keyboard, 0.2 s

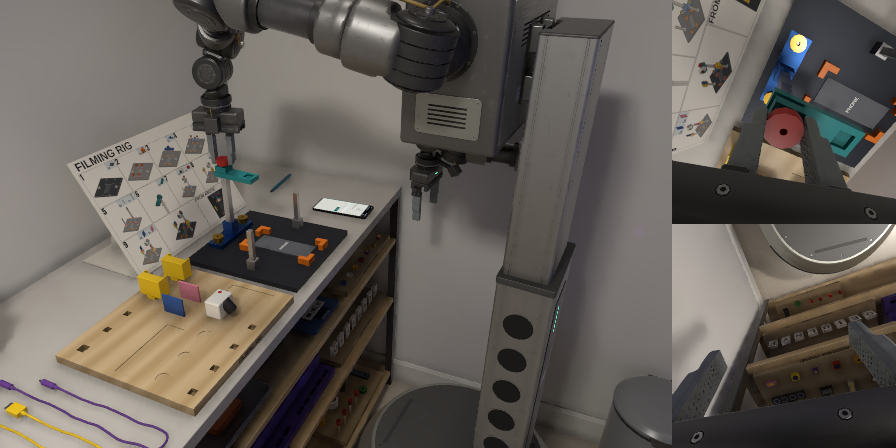R 234 677 1334, 0 100 0, -51 0 -86, 110. L -279 475 1209, -1 100 0, 98 1 -20, 31. Base. Camera 703, -1 48 88, 100 2 0

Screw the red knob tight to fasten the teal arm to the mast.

L> e24 x30
